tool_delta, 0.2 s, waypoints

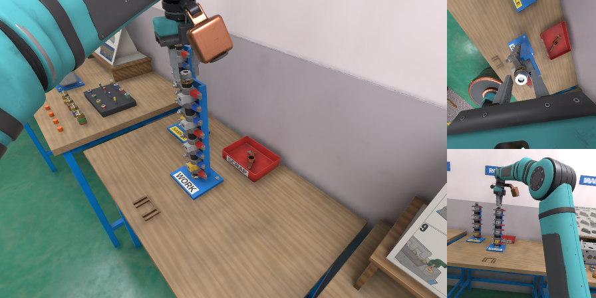R -91 254 583, 0 100 0, 90 0 43, 38. Base. Camera 633, 0 65 76, 100 0 0

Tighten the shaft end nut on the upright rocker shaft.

R499499499500500494500 B500500500
